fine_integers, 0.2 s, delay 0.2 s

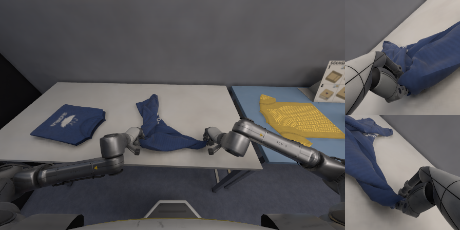R 467 -193 44, 9 2 -100, 97 21 9, 3, tips 17 41 134, 24 59 136, 7 61 136, -12 65 133. L 465 180 47, 9 -1 -100, -97 21 -9, 1, tips 17 -43 133, 28 -59 136, 6 -60 135, -12 -65 133. Base. Head 0 48. Camera 133 0 643, 67 0 -75, 0 -100 0
46668,-19302,4435,19390,24016,1081,308,1699,4109,13404,2421,5927,13650,682,6148,13588,-1190,6463,13322,46467,18025,4684,-19406,23950,-1011,59,1737,-4287,13317,2810,-5884,13635,639,-6048,13537,-1189,-6523,13319,0,0,0,-6,8390

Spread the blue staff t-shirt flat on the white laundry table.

46665,-19405,4460,19371,23994,1113,6237,1229,1182,13355,2459,8997,13524,639,9066,13516,-1119,8991,13123,46458,18034,4682,-19407,23954,-1008,6194,1247,-1165,13382,2465,-8999,13532,642,-8918,13514,-1131,-9011,13107,17,0,0,-6,8386
